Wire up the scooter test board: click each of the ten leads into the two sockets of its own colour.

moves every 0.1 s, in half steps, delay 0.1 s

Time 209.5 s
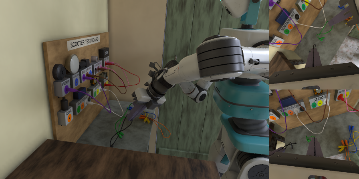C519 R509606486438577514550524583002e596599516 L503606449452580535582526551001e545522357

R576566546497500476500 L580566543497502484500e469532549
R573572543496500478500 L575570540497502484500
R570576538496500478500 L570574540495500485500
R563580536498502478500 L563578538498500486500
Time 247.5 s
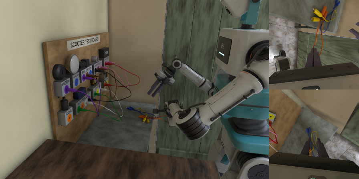C519 R532619561445583508581551529026e633602545 L557639517510570571490430570002e550578395

L474422512497516532500
L469426514498516534500
L463430515498516534500e466450520
L461432516497514532500e467446522
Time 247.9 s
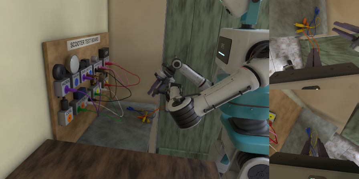C519 R532619561445583508581551529026e633602545 L550622519500572569517432571002e543569398

L456434515497514532500e471446521
L449436519498516534500
L442442521498516534500
L432450524497514532500
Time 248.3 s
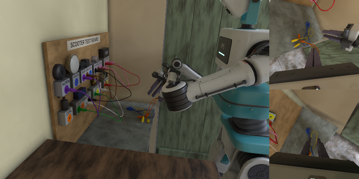C519 R532619561445583508581551529026e633602545 L539608523489572568542441569002e537557403

L424456527497514532500
L419466528499514532500e488456522
L414478528498512528500
L410484529499508519500
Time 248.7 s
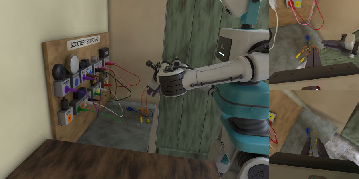C519 R532619561445583508581551529026e633602545 L522601530480570568561455565002e534548409

L416480527501504510500
L437460519
L463440509501500502500e493458512
L487438500e492458502
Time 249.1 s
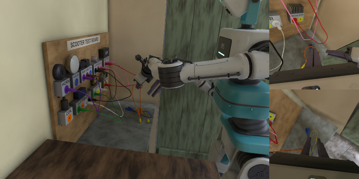C519 R532619561445583508581551529026e632602545 L508592534478569569564457564002e534541413

L503448495
L507470496
hold
hold
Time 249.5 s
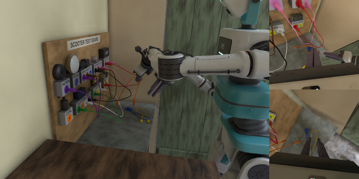C519 R532619561445583508581551529026e632602545 L509585533478569569564458564002e533537412

hold
hold
hold
hold
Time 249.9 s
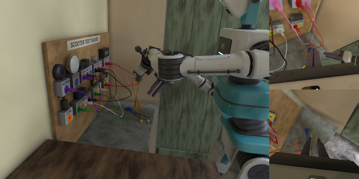C519 R532619561445583508581551529026e632602545 L509585533478569569564457564002e533538412

hold
hold
hold
hold
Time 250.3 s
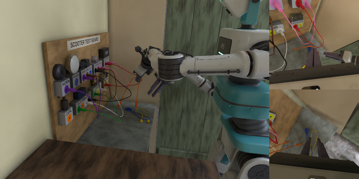C519 R532619561445583508581551529026e632602545 L508585533478569569564457564002e533538412

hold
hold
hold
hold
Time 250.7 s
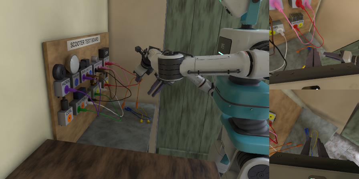C519 R532619561445583508581551529026e632602545 L508585533478569569564457564002e533538412

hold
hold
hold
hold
